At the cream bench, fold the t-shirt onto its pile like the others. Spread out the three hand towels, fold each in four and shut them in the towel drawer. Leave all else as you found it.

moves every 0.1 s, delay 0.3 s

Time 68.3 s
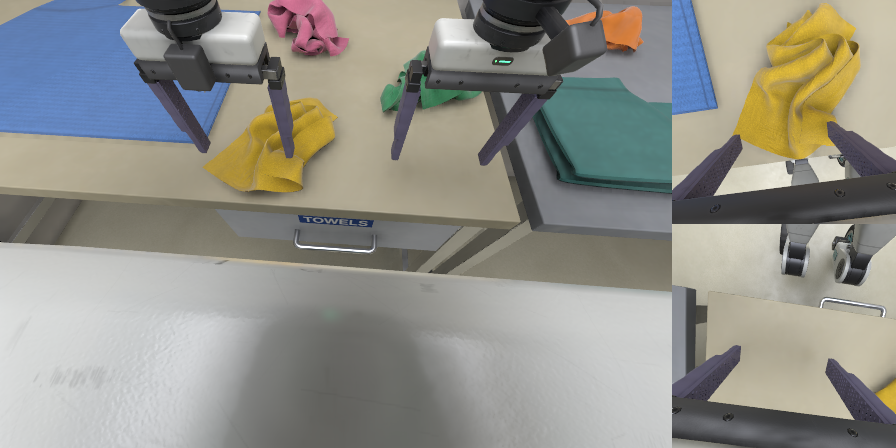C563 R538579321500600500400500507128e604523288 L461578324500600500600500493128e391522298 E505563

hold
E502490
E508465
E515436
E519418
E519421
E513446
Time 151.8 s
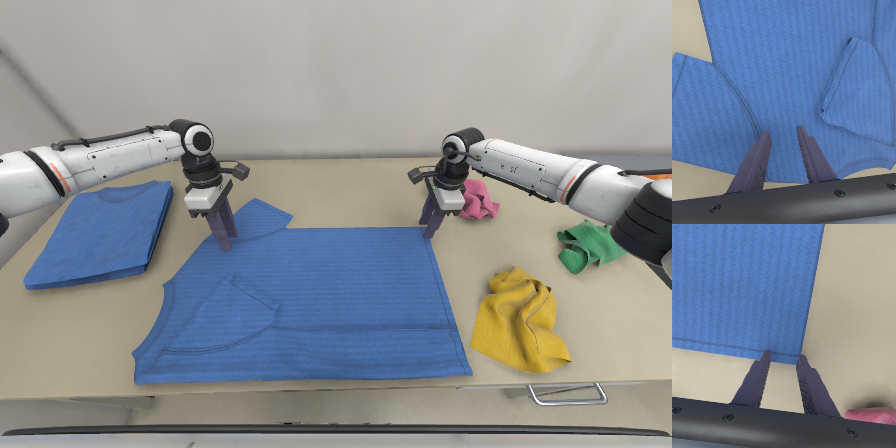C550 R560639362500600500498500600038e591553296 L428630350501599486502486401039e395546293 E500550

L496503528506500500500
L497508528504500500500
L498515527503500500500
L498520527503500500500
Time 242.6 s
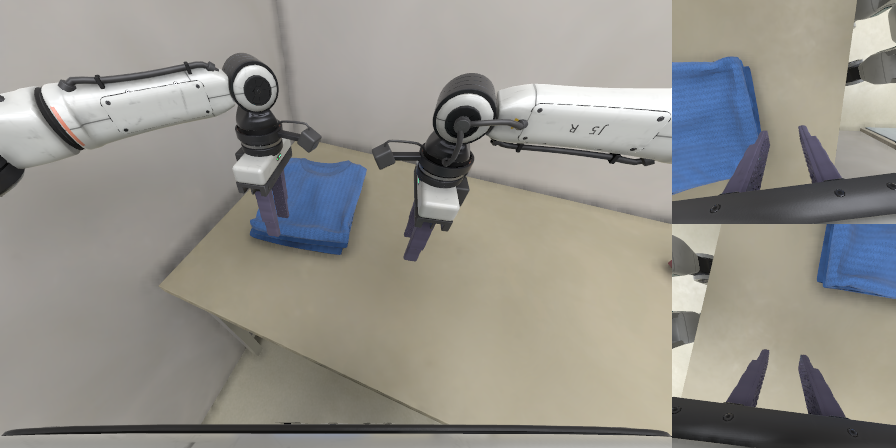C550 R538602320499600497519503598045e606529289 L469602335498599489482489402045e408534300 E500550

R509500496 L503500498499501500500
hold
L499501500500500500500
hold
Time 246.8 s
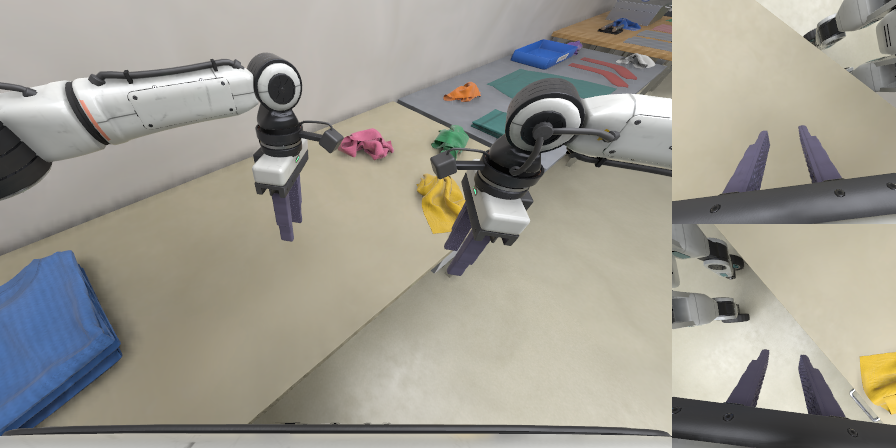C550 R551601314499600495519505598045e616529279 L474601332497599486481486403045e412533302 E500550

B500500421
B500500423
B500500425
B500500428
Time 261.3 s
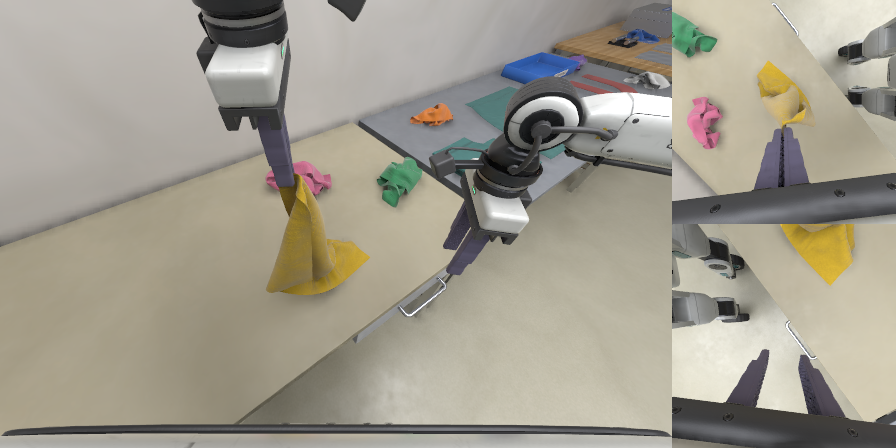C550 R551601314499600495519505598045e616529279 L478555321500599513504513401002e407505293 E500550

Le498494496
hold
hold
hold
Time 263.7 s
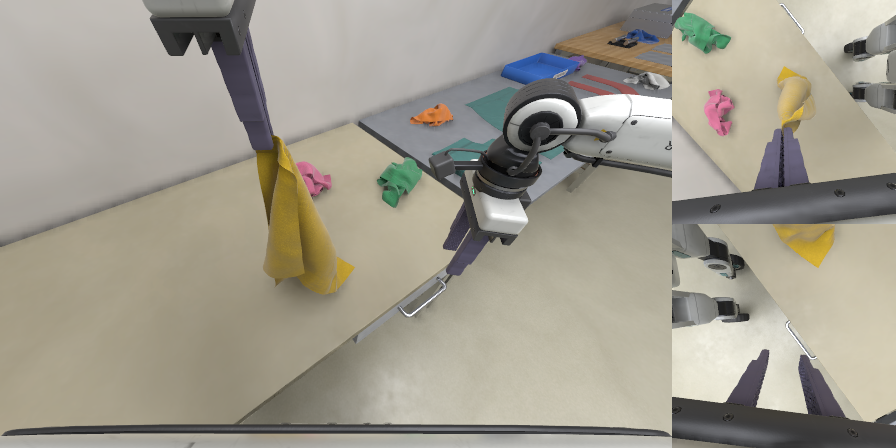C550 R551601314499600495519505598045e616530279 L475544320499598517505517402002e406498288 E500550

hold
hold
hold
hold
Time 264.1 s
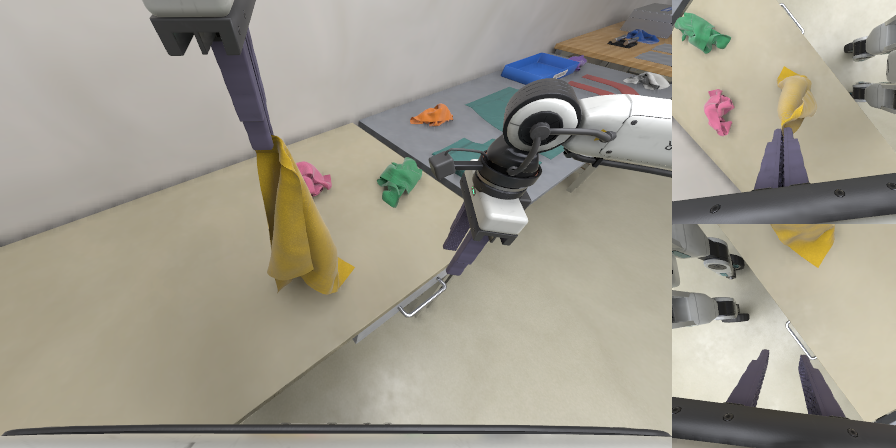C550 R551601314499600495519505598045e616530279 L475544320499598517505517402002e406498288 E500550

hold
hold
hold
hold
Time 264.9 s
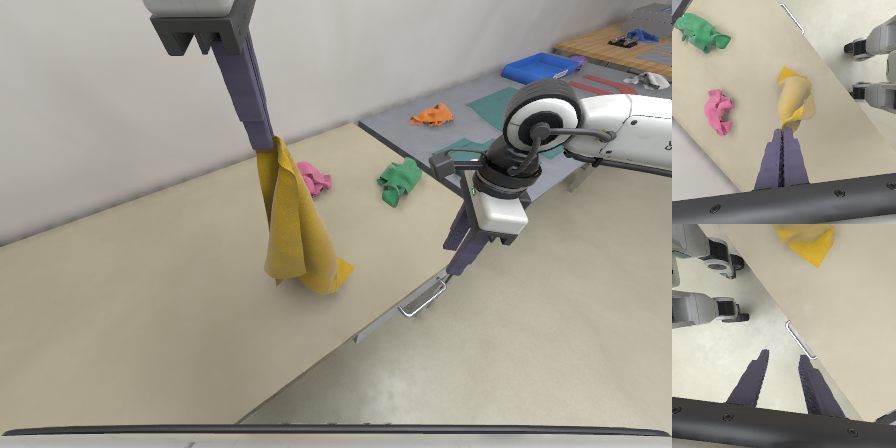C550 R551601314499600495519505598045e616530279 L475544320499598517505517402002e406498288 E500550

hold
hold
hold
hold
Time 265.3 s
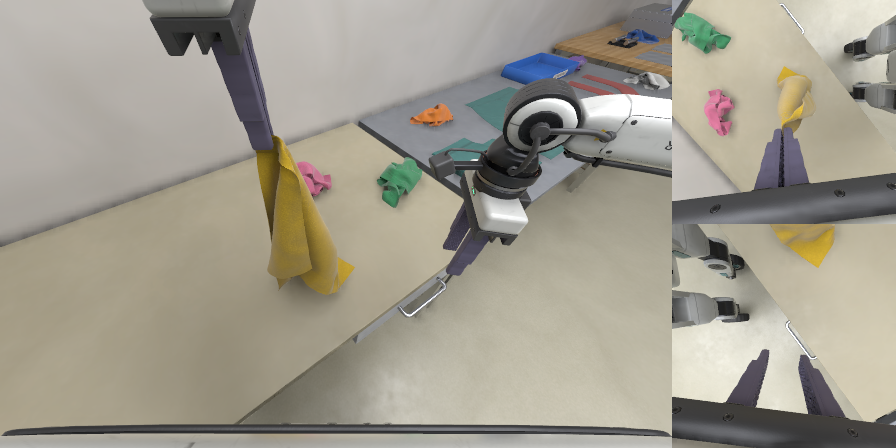C550 R551601314499600495519505598045e616530279 L475544320499598517505517402002e406498288 E500550

R492502500501499506500
R485505500502498513500
R483506499502497516500
R483506499502497516500
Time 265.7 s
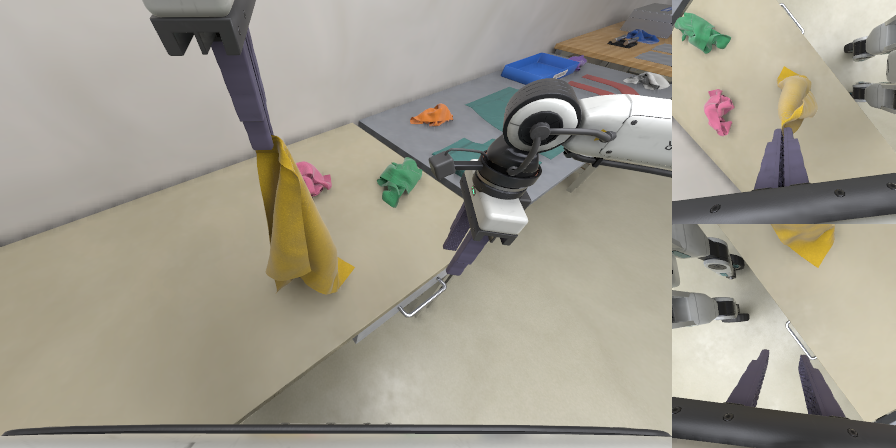C550 R550601314498600495518505598045e617530278 L475544320499598517505517402002e406498288 E500550

R484505500502498515500
R484504500502498515497
R484504500502497516500
R485505500502497516500
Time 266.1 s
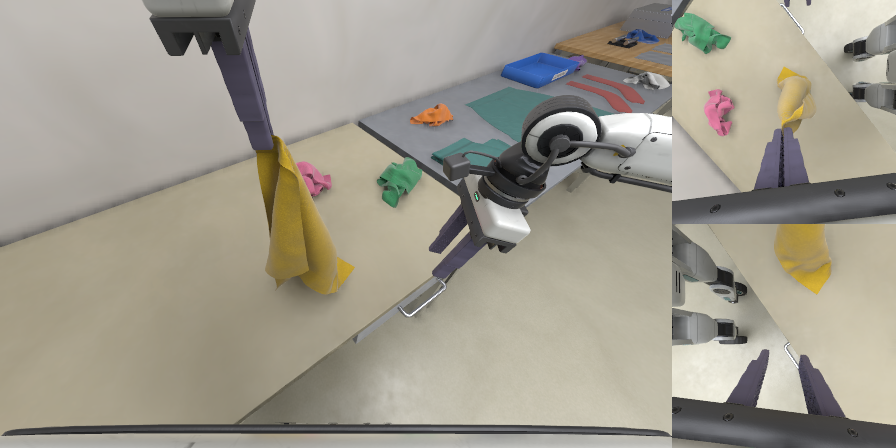C550 R543604314475597497513506599045e622535272 L475544320499598517505517402002e406498288 E500550

R485504500503498515500
R485503500503498515500
R485503499502498515500
R486503500502498515500
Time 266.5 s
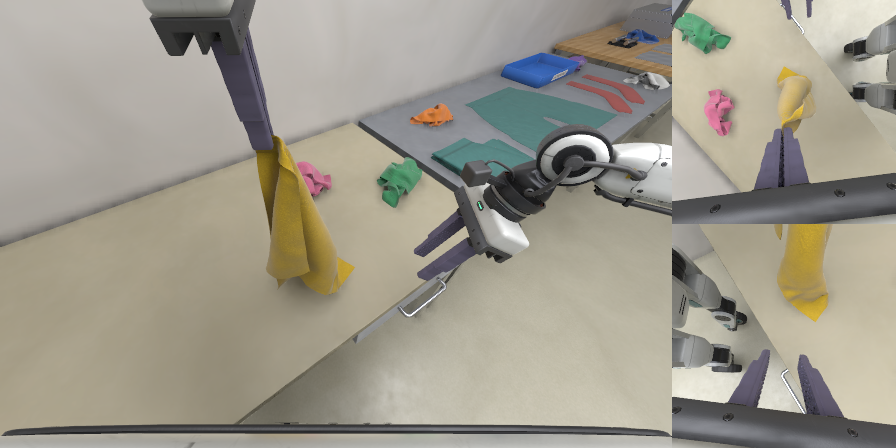C550 R536606314453588499508505600042e625540266 L475544320499598517505517402002e406498288 E500550

R486502500502497516500
R486502500502497516500
R487501499502498515500
R487500500502498515500
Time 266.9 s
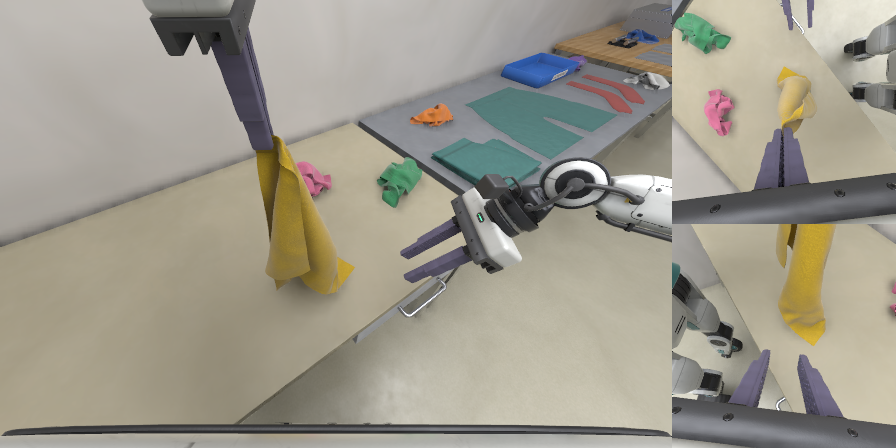C550 R529607314434575500503503600042e627545262 L475544320499598517505517402002e406498288 E500550

R487501500502498515500
R487501500501499516500
R488500500500500516500
R488500499500500515500e496516500
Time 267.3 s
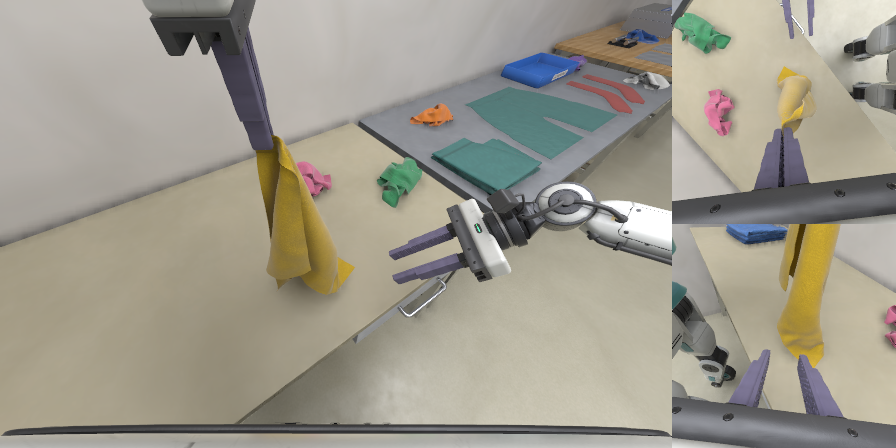C550 R522608314417555499499500600042e627551260 L475544320499598517505517402002e406498288 E500550

R488500499500500515500e495517501
R489500500500500516500e493520501
R489500500500500516500
R490500500500500514500
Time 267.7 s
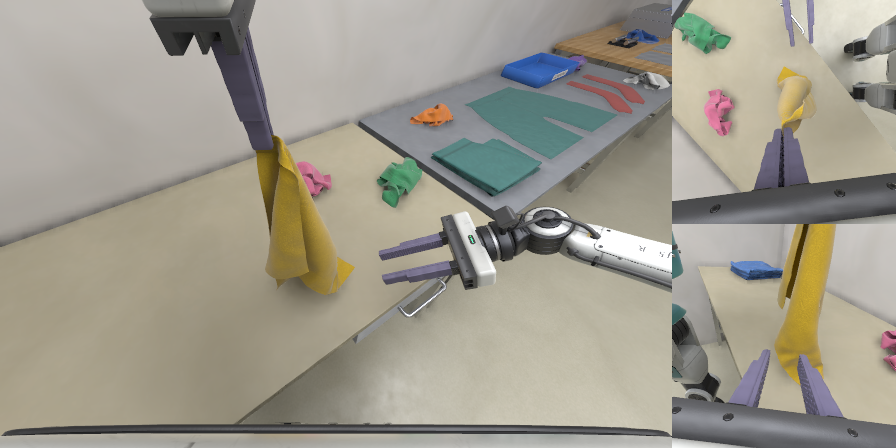C550 R518607314407537499499500600042e625558260 L474544321499598517505517402002e406498288 E500550

R494500500501500509500
hold
hold
hold
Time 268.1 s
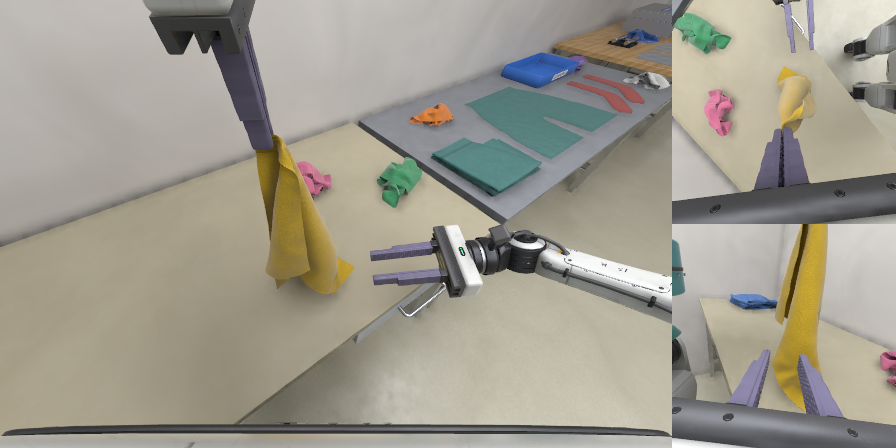C550 R513607314401515498498500600042e622567260 L475544320499598517505517402002e406498288 E500550

R489492495499500501495
R478485491499500502492
R475485491500501502500
R476487492500501502489
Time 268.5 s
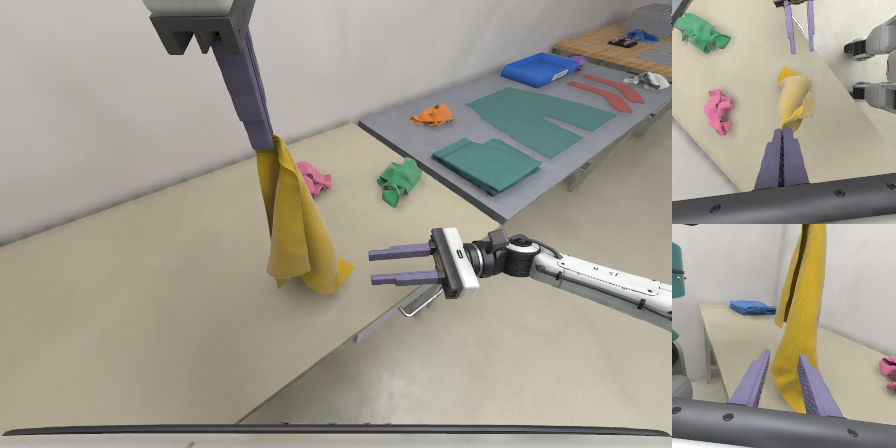C550 R511606313401513498499500600042e621567260 L474544320499598517505517402002e406498288 E500550

R477491493500500502500
R478495494500500502500
R478498495
R479499497
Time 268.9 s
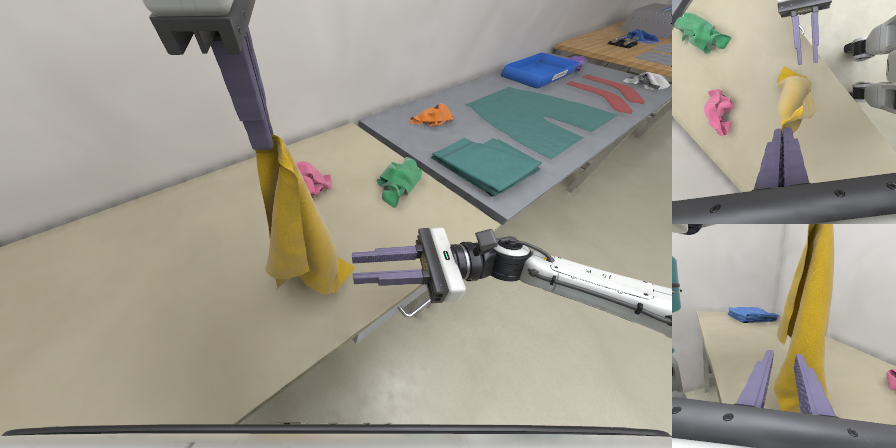C550 R502601309401510499499500600031e620569262 L475544321499598517505517402002e406498288 E500550

R480500498
R480500499
R480500500
R480500501e489504513
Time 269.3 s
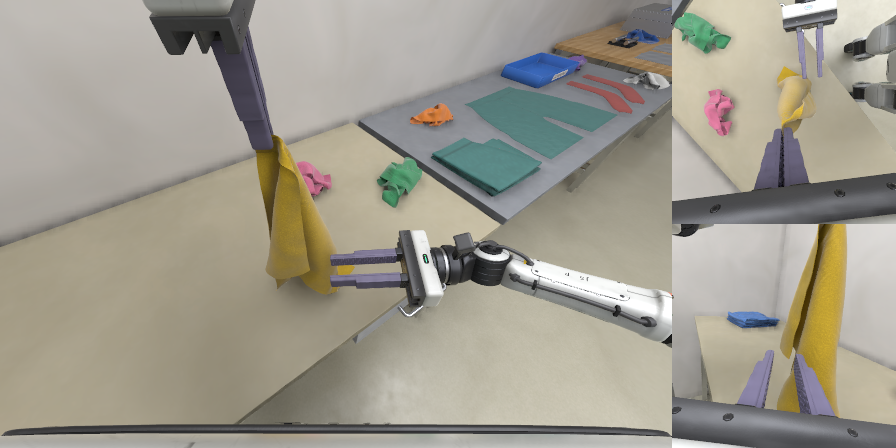C550 R491600307400509499499500600031e616572265 L475544320499598517505517402002e406498288 E500550

R481500502e488503513
R483500503e489503511
R490500502
hold
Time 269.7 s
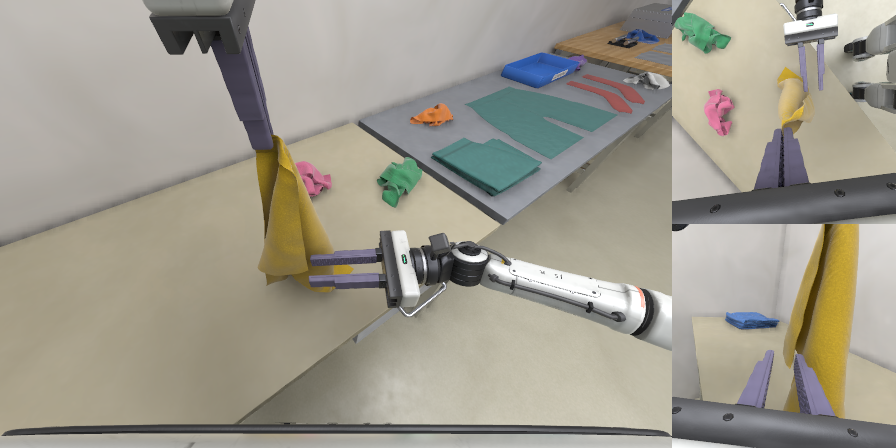C550 R483600308400509499499500600031e611574270 L475543320499598517505517402002e406498288 E500550

hold
hold
hold
hold
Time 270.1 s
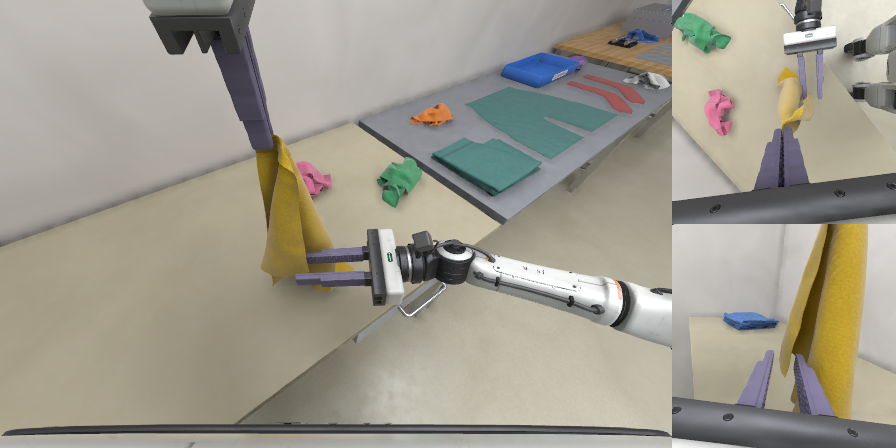C550 R479600308400509499499500600031e609575272 L475544320499598517505517402002e406498288 E500550

R500500501500500500490
R500500502500500500480
R500500502
R500500502500499500472
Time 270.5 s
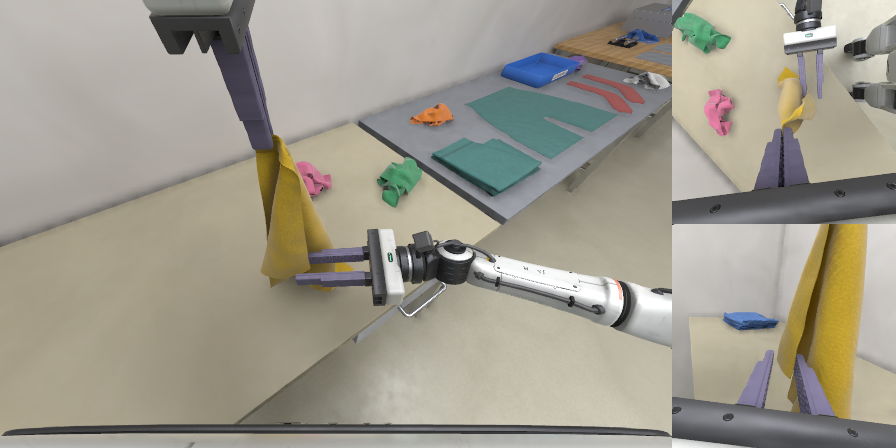C550 R479600308400509499499500600031e609575272 L475544320499598517505517402002e406498288 E500550

R500500502
R500500502
R500500502
hold
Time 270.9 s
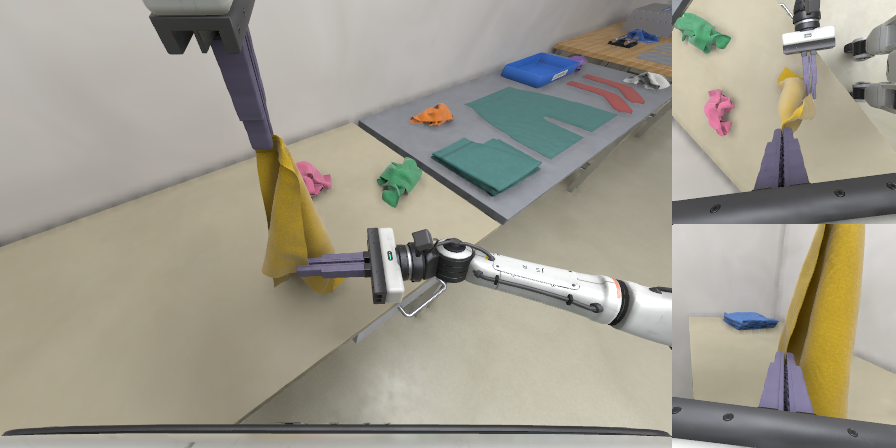C550 R479600309400509498499500600002e609575273 L475544320499598517505517402002e406498288 E500550

hold
hold
hold
R509498504501501495500 L499499501501501500500
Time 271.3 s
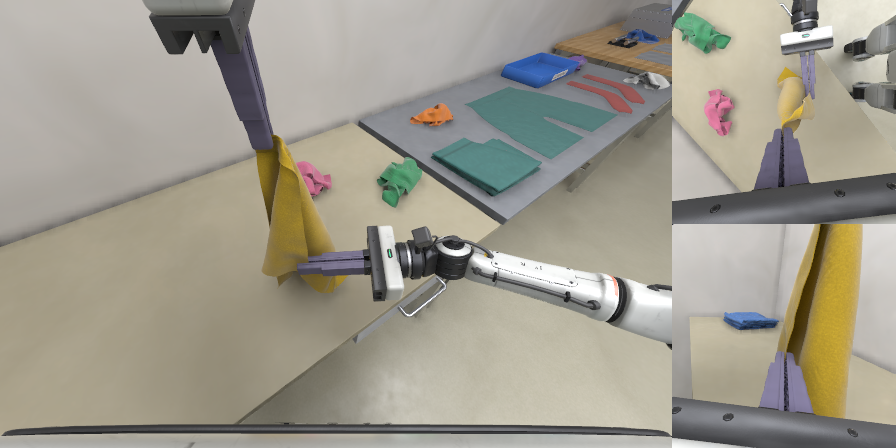C550 R480600310400509499499500600002e609575273 L475544320499598517505517402002e406498288 E500550

R519496508502502489500 L499499502502501500500
R522493510503502486500 L499498502502501500500
R521492510503502487500 L499498503502501500500
R521491509502502487500 L498498503502501500500
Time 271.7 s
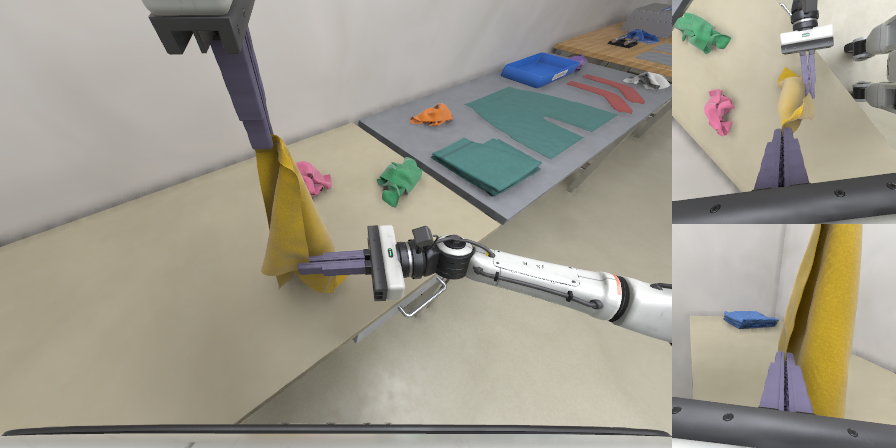C550 R482599311401514500500499600002e612568274 L474543321499598518504518402002e406498288 E500550

R521490509502502487500 L498498503502501500500
R520489509502502486500 L499498503502501500500
R519488509502501486500 L499498503502501500500
R518487509502501487500e501457501 L498498503502500500500
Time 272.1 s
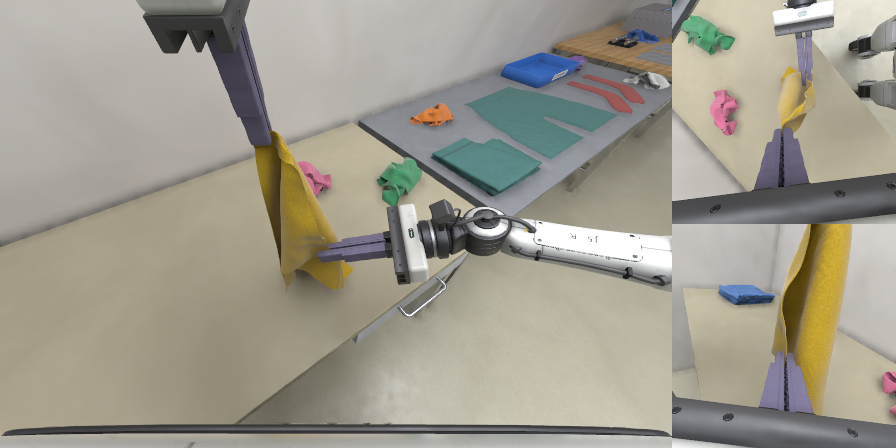C550 R493595316407536505503495600002e618550276 L474543322499598522502522402002e405498288 E500550

R518487508502502487500 L498498503503500500500
R517486507503502487500 L498498504503501500500
R516485508503502487500 L498498504502501500500
R516483508503503487500 L498498504502500500500
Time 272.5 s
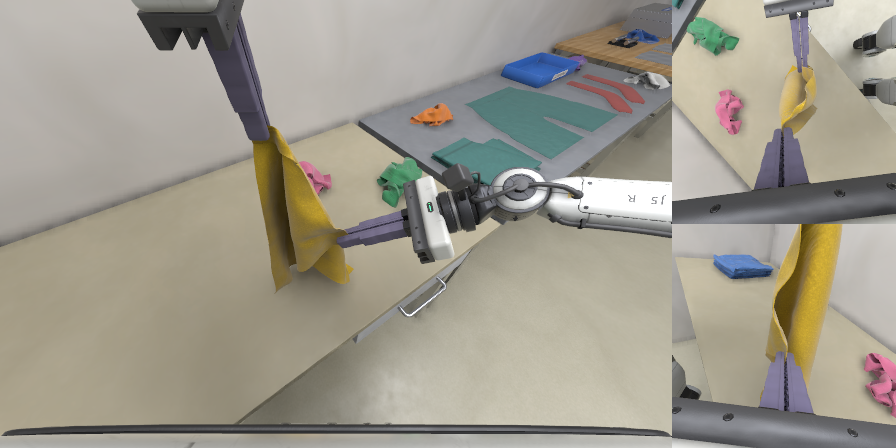C550 R500590319415552508504491600002e619531276 L473542323499597524502524403002e404498287 E500550

R517481508504503487500 L498498504503500500500
R517480507505503487500 L498497504504500500500
R516478506504503487500 L498497504504500500500
R515476506504503487500e491469492 L498497504503500500500
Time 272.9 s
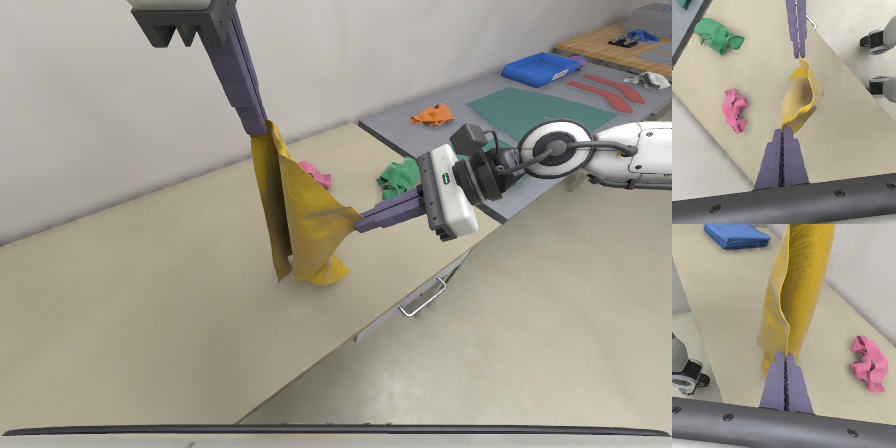C550 R508583322427567514506485599002e618515273 L472541325499596528501528404002e403498286 E500550

R514476507504503487500e490470492 L498497505503500500500
R513476506504503488500e489472492 L498497505503500500500
R511475506504502488500 L497497505503500500500
R510475506505503487500 L497496505504500500500
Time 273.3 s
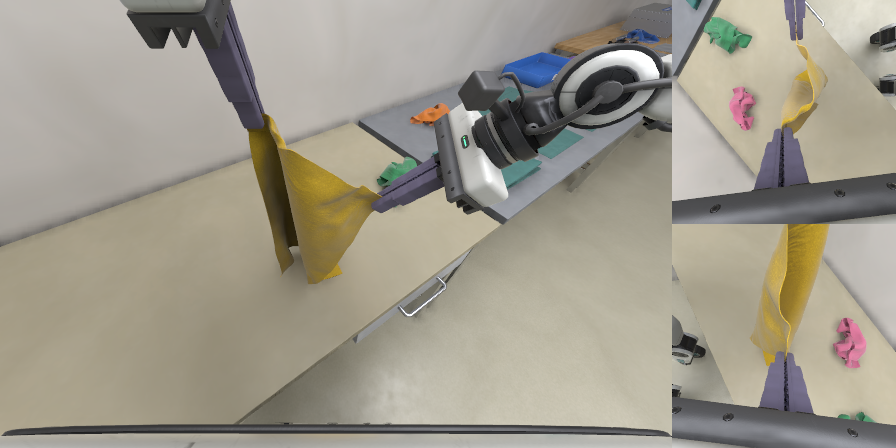C550 R516572326445580523506477597002e614502269 L471539327499594533501533406002e402498286 E500550

R508475505505503488500 L497497506504500500500
R506474505505503488500 L497497505504500500500
R506474507506503488500e483480497 L498497505504500500500
R504474508506503488500e484485500 L498496506504500500500
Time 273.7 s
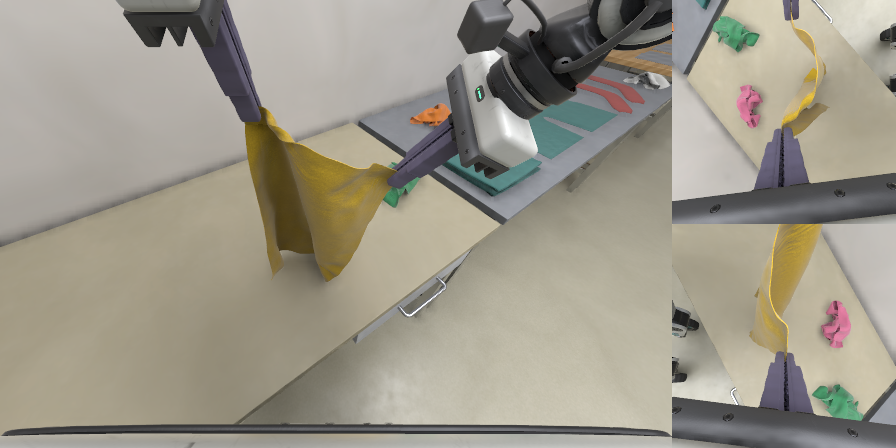C550 R520562328460587530506470595002e608491266 L470538329499593538501538407002e401498285 E500550

R503473508506503489500 L497496506504500500500
R502472509506503489500 L497496507504500500500
R500471509506503488500 L497496506504500500500
R499472509506503488500 L496496506505500500500
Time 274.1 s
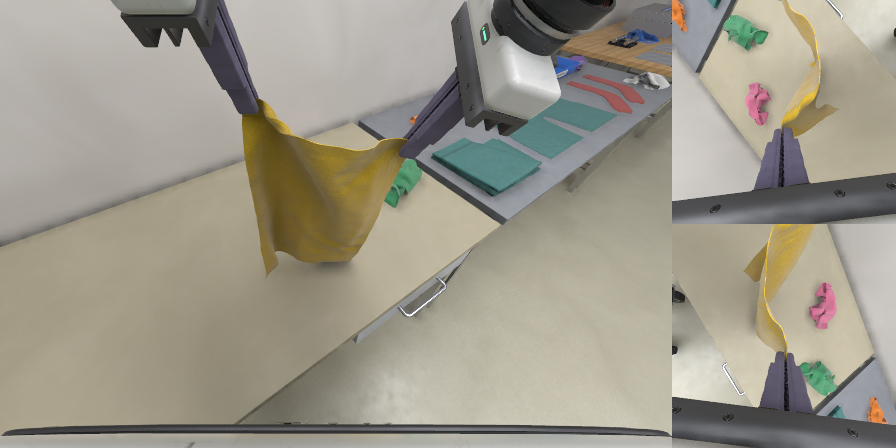C550 R522550331478589539504461592002e600483265 L469537332499590543501543410002e400498284 E500550

R499474509506503489500e477488503 L496497506505500500500
R499483505504502493500e488496505 L498498504
R500495502
hold
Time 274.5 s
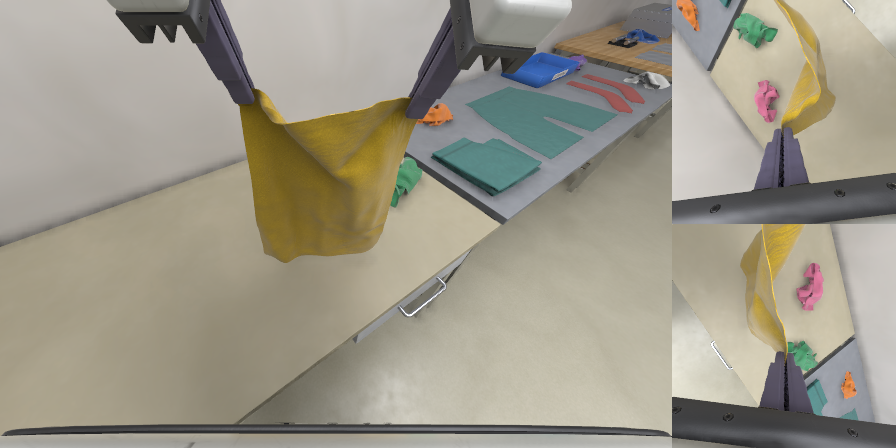C550 R523537335496588548500452588002e589476265 L467535335499587549501549413002e398498283 E500550

hold
hold
hold
hold
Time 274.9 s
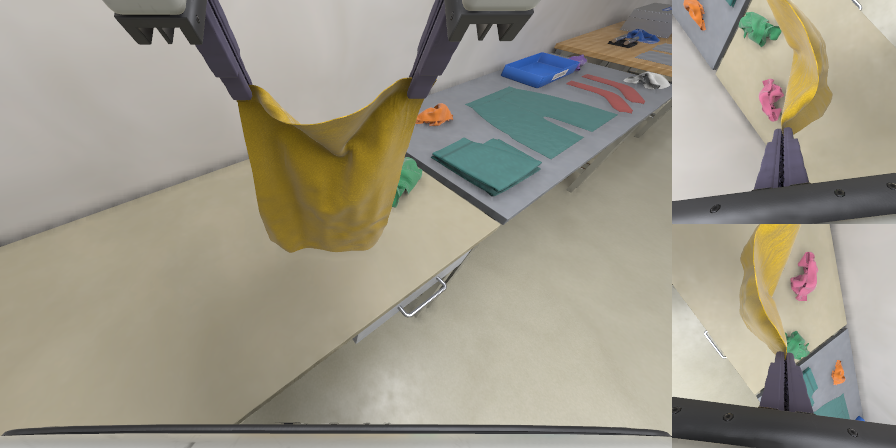C550 R522535336500587550499450587002e588476266 L467535335499586550501550414002e398498283 E500550

hold
hold
hold
hold
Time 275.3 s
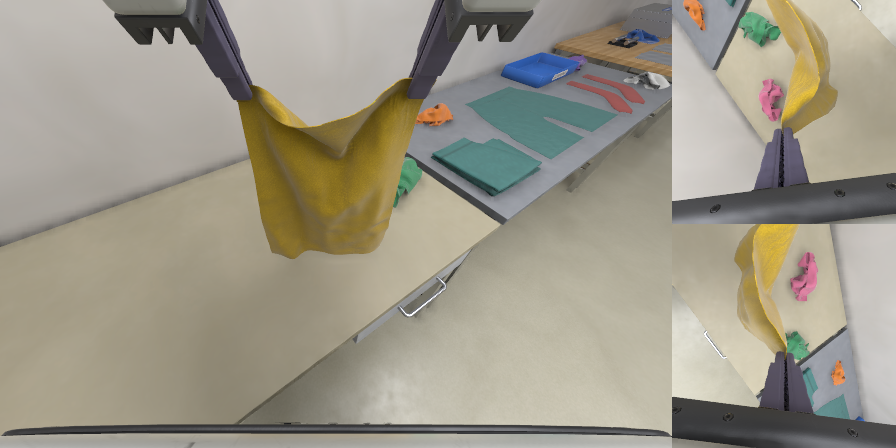C550 R522535336500587550499450587002e588476266 L467535335499586550501550414002e398498283 E500550

hold
hold
hold
hold
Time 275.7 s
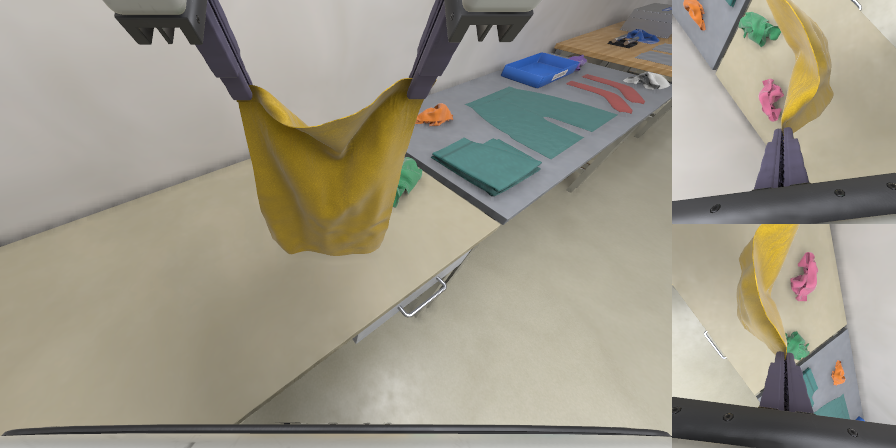C550 R522535336500587550499450587002e588476266 L467535335499586550501550414002e398498283 E500550

hold
hold
hold
hold
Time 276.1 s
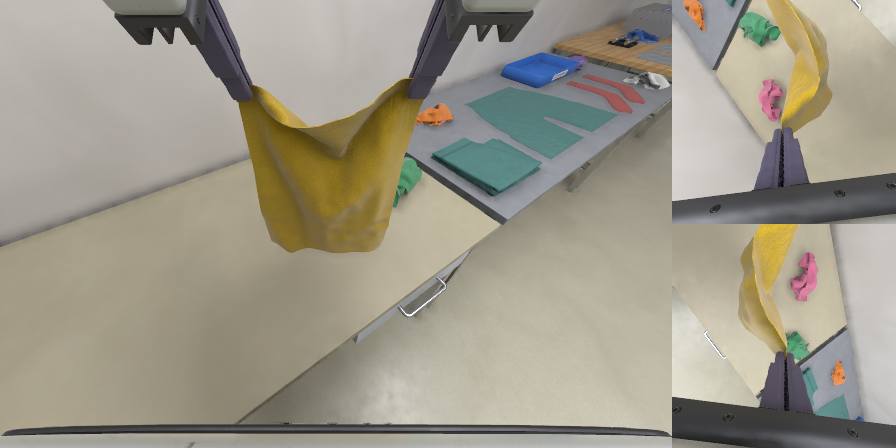C550 R522535336500587550499450587002e588476266 L467535335499586550501550414002e398498283 E500550

hold
hold
hold
hold
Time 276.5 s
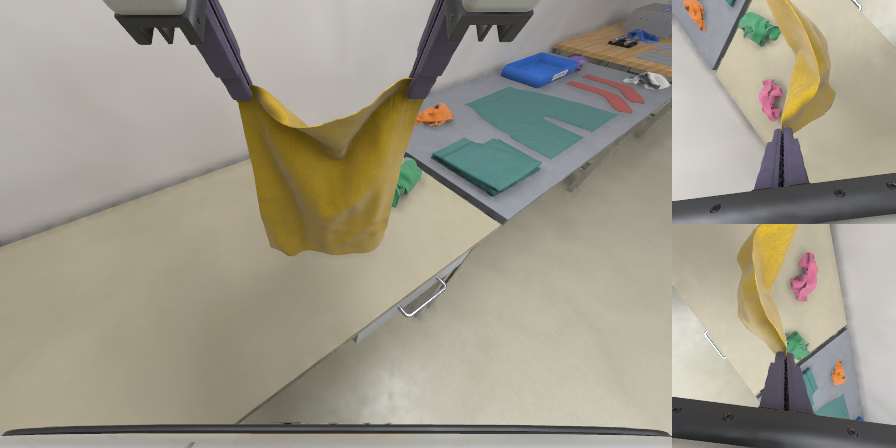C550 R522535336500587550499450587002e588476266 L467535335499586550501550414002e398498283 E500550

hold
hold
hold
hold
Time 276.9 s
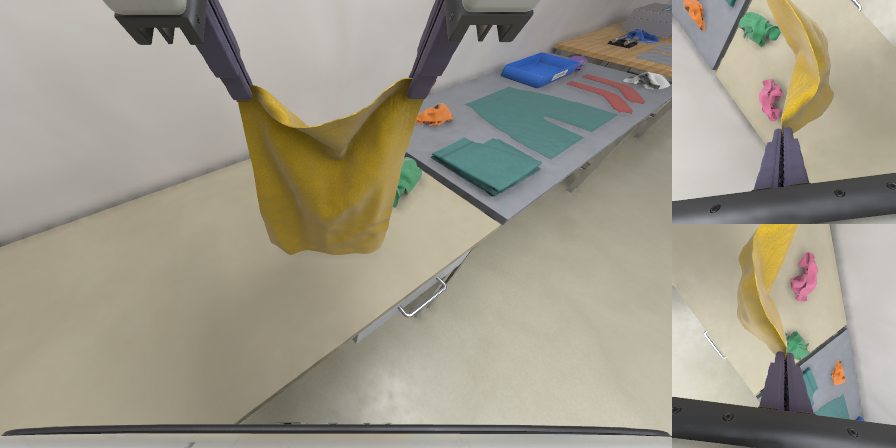C550 R522535336500587550499450587002e588476266 L467535335499586550501550414002e398498283 E500550

hold
hold
hold
hold
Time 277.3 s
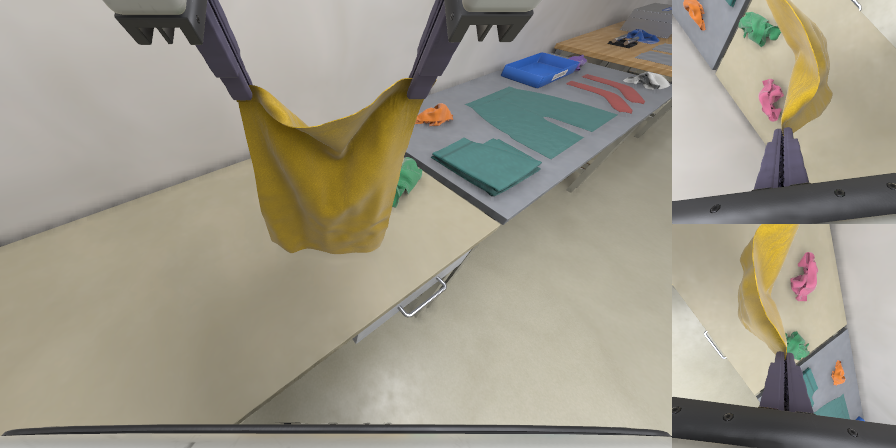C550 R522535336500587550499450587002e588476266 L467535335499586550501550414002e398498283 E500550

hold
hold
hold
hold
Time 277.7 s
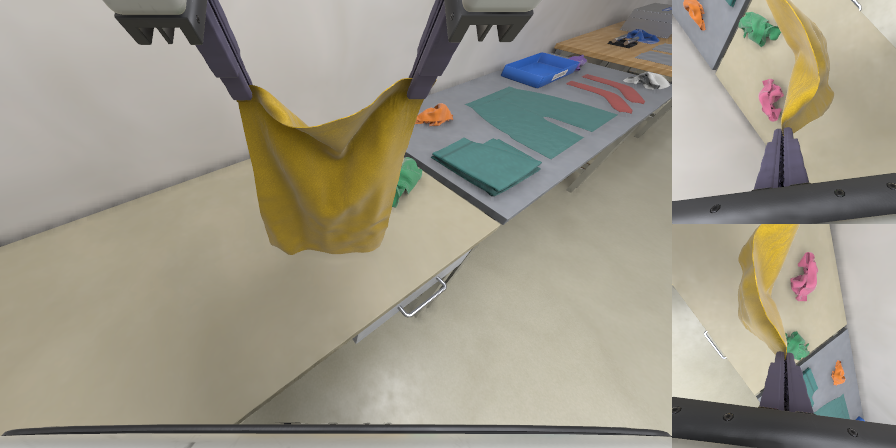C550 R522535336500587550499450587002e588476266 L467535335499586550501550414002e398498283 E500550

B500500505
B500500515
L500500500 B500500526
L499500500 B500500535
R499500500 B500500544
R499500500 B500500553
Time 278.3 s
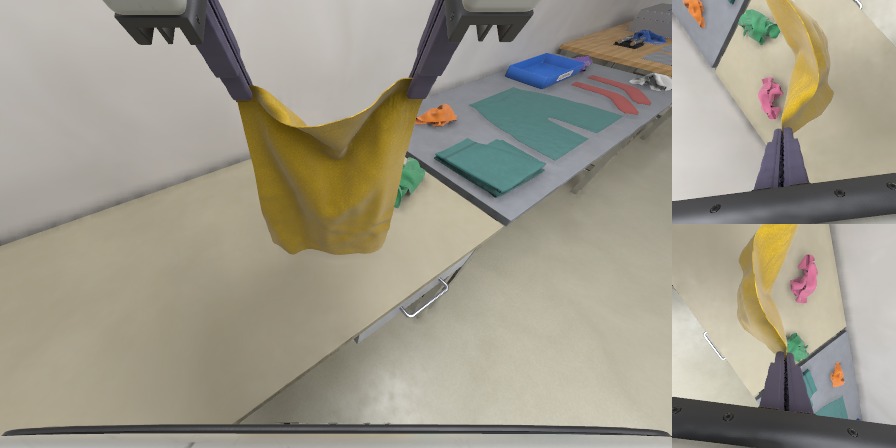C550 R522535336500587550499450587002e588476267 L467535335499586550501550414002e397498282 E500550

L499500499 B500500560
B500500566
R499499500 B500500571
B500500575
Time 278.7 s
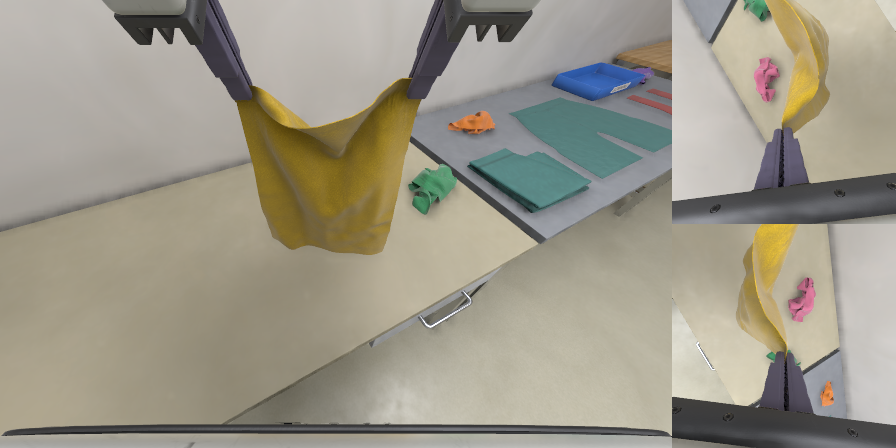C550 R522535336500587550499450587002e588476266 L467535335499586550501550414002e398498283 E500550

R499500500 L499500500 B500500577
B500500577
B500500576
B500500575
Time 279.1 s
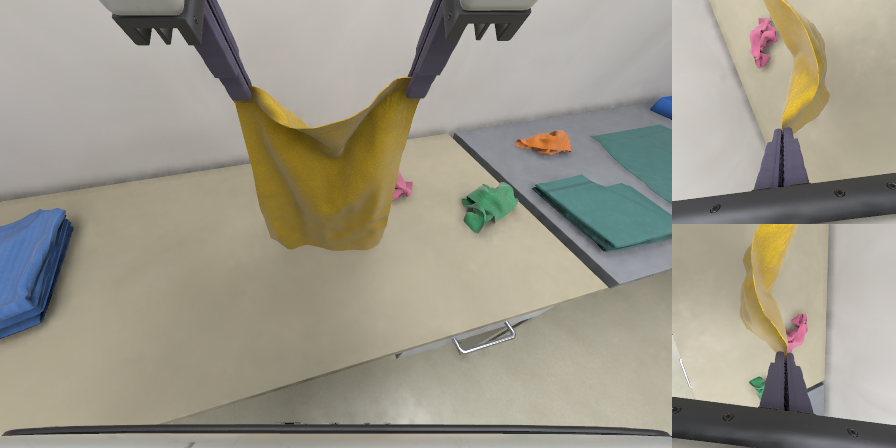C550 R522535336500587550499450587002e588476266 L467535335499586550501550414002e397498283 E500550

R501500500501499501500 B500500571
B500500566
R501500499500500500500 L501500500 B500500560
L501500500 B500500553
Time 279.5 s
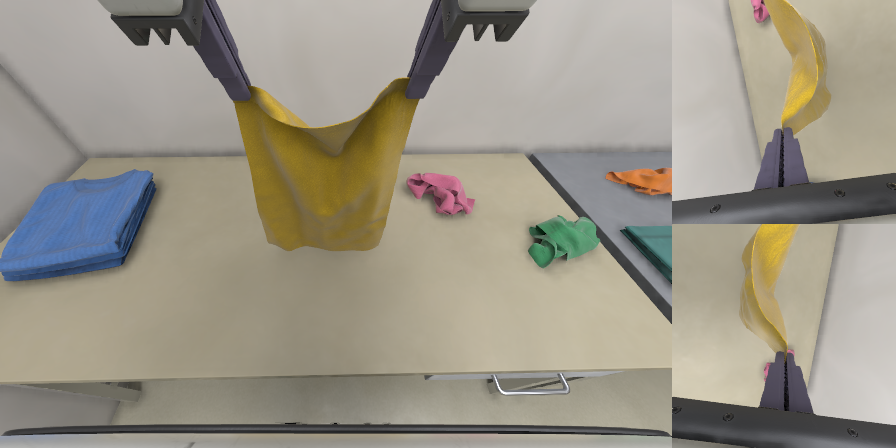C550 R522535336499587550499450587002e588476266 L467535335500586550501550414002e398498283 E500550

B500500545
B500500535
L501500500 B500500525
R501500500 B500500515
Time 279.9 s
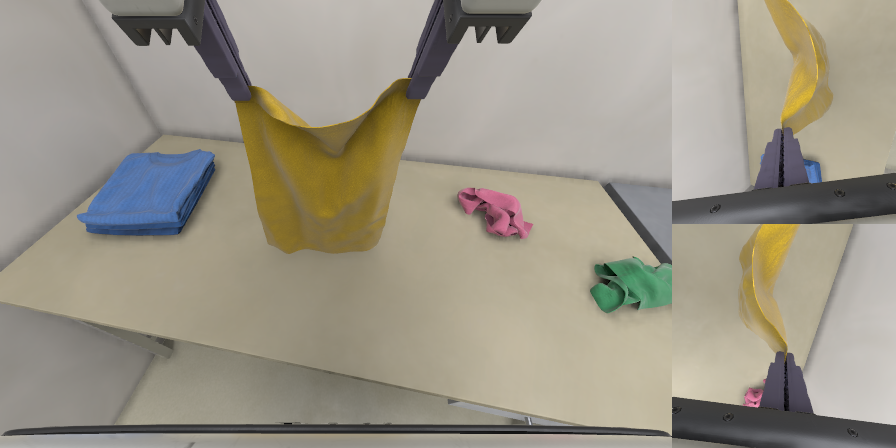C550 R522535336499587550499450587002e589476266 L467535335499586550501550414002e398498283 E500550

R502500500 L502500500
hold
hold
hold
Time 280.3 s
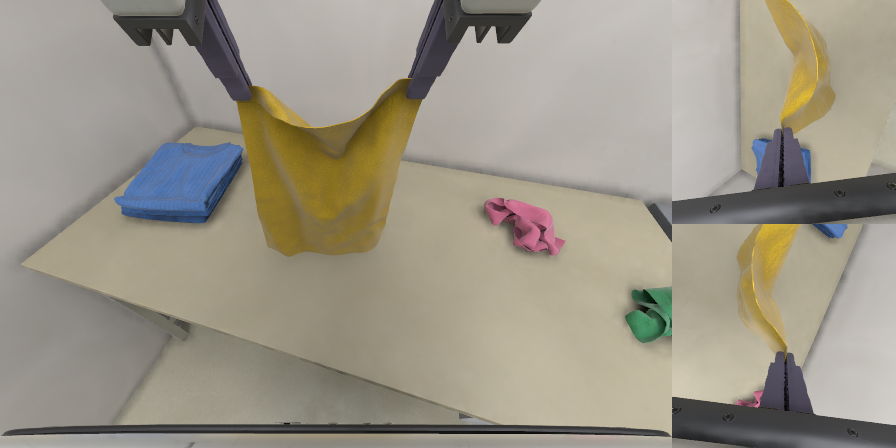C550 R522535336499587550499450587002e589476266 L467535335499586550501550414002e398498283 E500550

hold
hold
R500500501 L500500502
R497500508502501500500 L496500511502501500500
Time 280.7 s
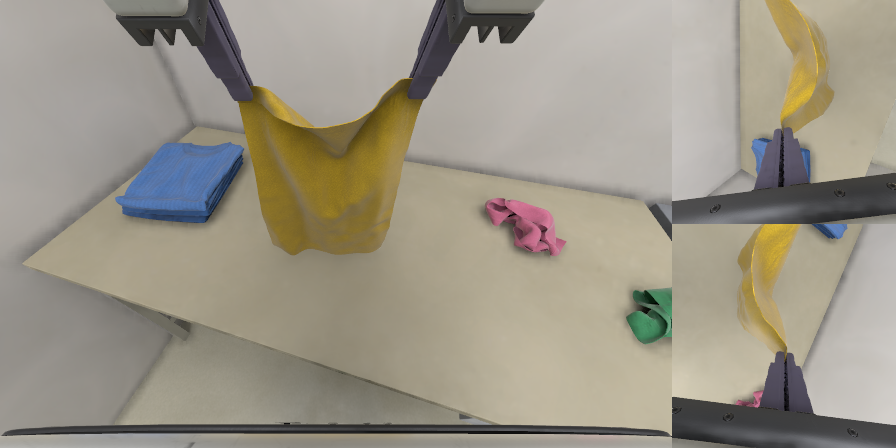C550 R522535336499587550499450587002e589476266 L467535335499586550501550414002e398498283 E500550

R493500516503502499500 L492500520503502500500
R491500519504503499500 L489500525504503499500
R491500519505503500500 L490500525504503499500
R492500518505503500500 L491500524505503499500
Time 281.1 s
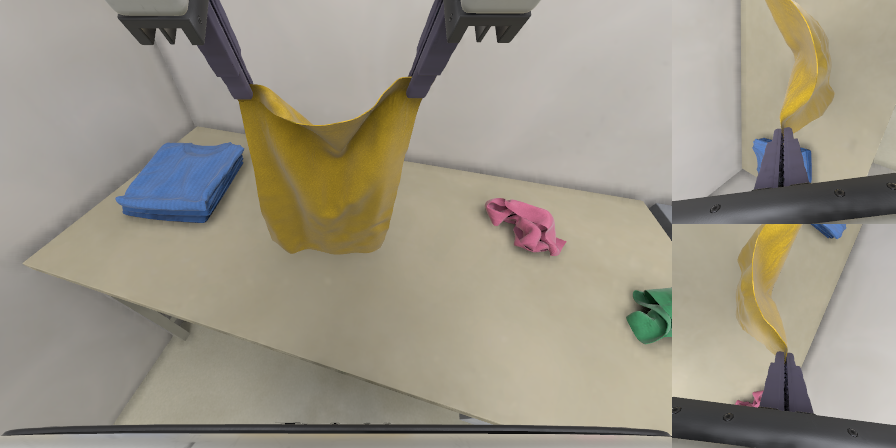C550 R521535338500586552500448586002e586476268 L466535339500586552500552414002e397500284 E500550

R492500518504502499500 L491500524505503499500
R491500519504502499500 L490500525504502499500
R492499519505503500500 L490500526504502500500
R492499519505503500500 L491500525505503500500e495505499
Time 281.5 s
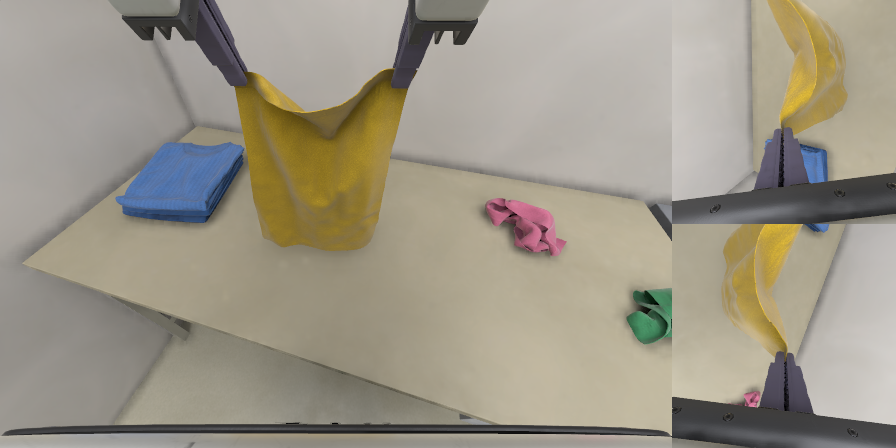C550 R518535347503582557503443582002e579476271 L462535349504582557496557418002e393504284 E500550

R492500518504503499500 L491499524505503499500e494505498
R492500518504503499500 L490499524505503499500
R492500519504502500500 L490500525504503499500
R492500519505502500500e483501505 L491500525504503499500
